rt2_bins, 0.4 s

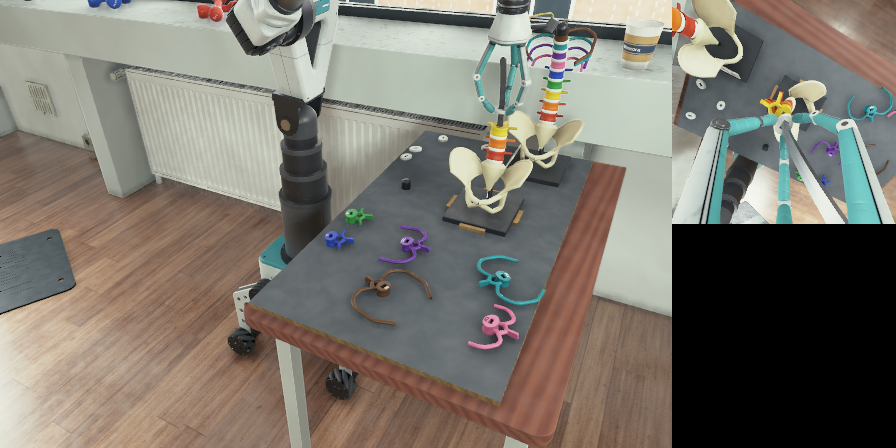R 565 -29 1003, 2 5 -100, -5 -100 -5, 27, tips 0 -18 200, 18 11 199, -18 11 199. Base. Camera 817 -1170 1451, -43 71 -55, 87 50 -4

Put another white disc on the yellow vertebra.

0 128 130 111 115 129 128 237 128 128 128 128 128 128 128 128 128 128 128 128
